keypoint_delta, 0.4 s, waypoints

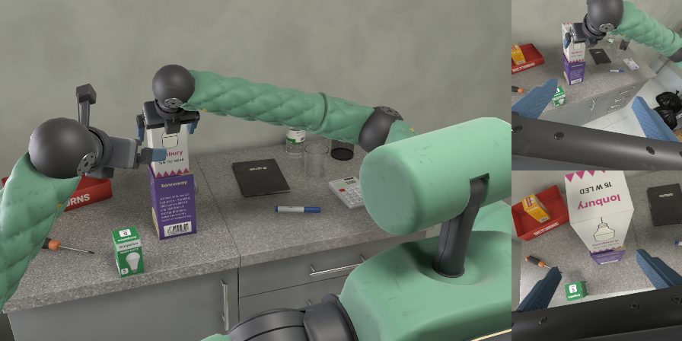R -211 591 1218, -21 79 58, 94 0 34, 110. L -219 459 875, 22 45 86, 97 2 -26, 110. Camera 946, 0 50 87, 100 0 0

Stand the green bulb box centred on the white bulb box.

R444625410497500497495500503 L499501500500500500500500500
